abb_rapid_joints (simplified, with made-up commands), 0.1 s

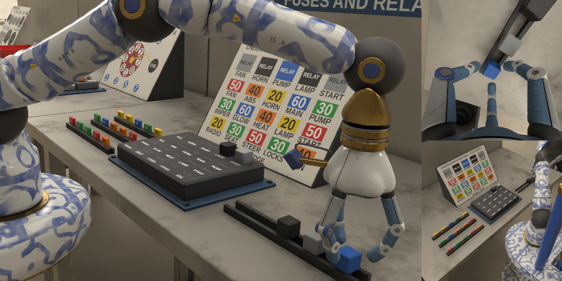R joints 50 51 -11 56 8 74 -59, 401 -498 929, -1 0 -100, 100 0 -1, 48, tips 0 -32 146, 28 16 146, -28 16 146. Torso joints 496. Base. Camera -113 -846 1258, 58 76 -29, 80 -60 3
MoveAbsJ [50.4,51.3,-10.8,56.0,8.4,73.6,-59.5], v10, fine, tool0;
g_MoveTo 48.2;
Set_thumb [0.0,-31.9,146.3];
Set_index [27.9,16.2,146.3];
Set_middle [-27.7,16.3,146.2];
Set_torso [495.5];
Set_base [0.0,0.0,0.0];

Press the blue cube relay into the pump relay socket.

MoveAbsJ [50.3,51.7,-10.7,57.4,8.5,71.7,-59.5], v80, fine, tool0;
g_MoveTo 28.9;
Set_thumb [0.0,-20.9,146.3];
Set_index [17.9,10.2,146.3];
Set_middle [-18.7,10.3,146.2];
